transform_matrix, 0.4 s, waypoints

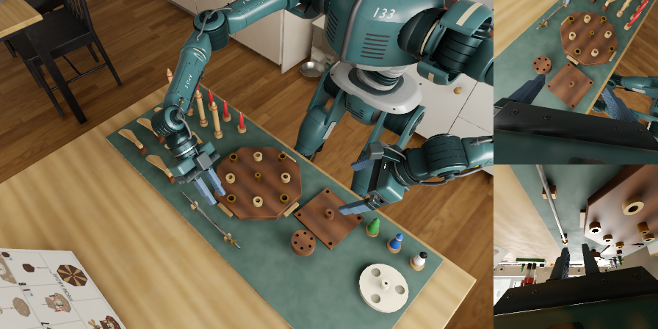R 614 0 90, 1 67 -74, -98 -15 -15, 24. L 415 237 165, 25 -56 -79, -91 -42 1, 110. Base. Camera 864 421 833, -39 -46 -79, -72 69 -5
right matrix: 0.210 -0.978 0.008 0.614 -0.728 -0.151 0.669 0.000 -0.653 -0.146 -0.743 0.090; gripper: 0.024
left matrix: 0.337 -0.908 0.247 0.415 -0.713 -0.418 -0.563 0.237 0.615 0.014 -0.789 0.165; gripper: 0.110
base: 0.000 0.000 0.000

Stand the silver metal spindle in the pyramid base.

right matrix: 0.119 -0.986 0.118 0.647 -0.702 0.000 0.712 0.013 -0.702 -0.167 -0.692 0.063
left matrix: 0.337 -0.909 0.247 0.415 -0.712 -0.417 -0.564 0.237 0.616 0.014 -0.788 0.165
